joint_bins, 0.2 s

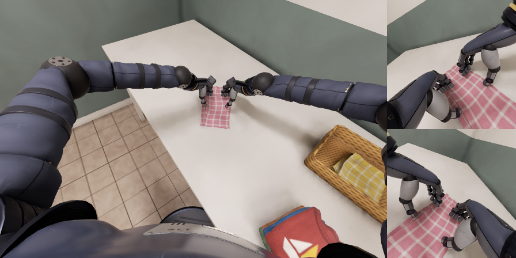R joints 86 31 -109 82 -116 30 -120, 649 -65 41, -2 28 -96, 96 26 6, 52, tips 15 13 124, 21 80 125, 4 80 125, -12 81 121, -27 83 109. L joints 84 25 -106 81 60 -34 65, 645 19 40, -2 -28 -96, -97 26 -5, 52, tips 15 -13 124, 21 -80 125, 4 -80 125, -13 -80 121, -28 -82 109. Torso joints 657. Base. Head 8 56. Camera 121 10 556, 55 8 -83, 14 -99 0

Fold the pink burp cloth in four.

126 127 128 126 126 126 128 138 128 128 128 128 128 128 128 128 128 128 128 128 128 128 128 126 127 128 126 127 129 128 138 128 128 128 128 128 128 128 128 128 128 128 128 128 128 128 128 128 128 128 128 128
